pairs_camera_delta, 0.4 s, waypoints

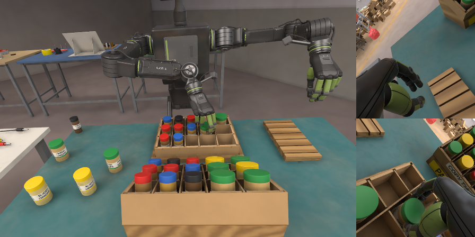R 112 31 788, 8 85 51, 38 45 -81, 46, tips 15 15 124, 24 76 126, 7 75 126, -10 43 56, -22 41 51. L 459 -77 674, 6 85 52, 5 -52 85, 15, tips 15 -32 124, 24 -62 126, 7 -62 125, -10 -41 66, -21 -39 59. Base. Camera 1317, -7 -85 -51

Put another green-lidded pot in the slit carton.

R: position x=+0 y=+1 z=+1 rotation rx=+0.4 ry=-0.4 rz=+0.8 grip=+12 thumb thumb_x=+0 thumb_y=-5 thumb_z=+0 index index_x=+0 index_y=+6 index_z=-1 middle middle_x=+0 middle_y=+7 middle_z=+0 ring ring_x=+0 ring_y=-3 ring_z=+4 little little_x=+0 little_y=-3 little_z=+4 | L: position x=+0 y=+0 z=+0 grip=-1 thumb thumb_x=+0 thumb_y=+0 thumb_z=+0 index index_x=+0 index_y=-1 index_z=+0 middle middle_x=+1 middle_y=+0 middle_z=-1 ring ring_x=+0 ring_y=+0 ring_z=-2 little little_x=+1 little_y=+0 little_z=+0 | base forward=+0 left=+0 turn_left=+0.0
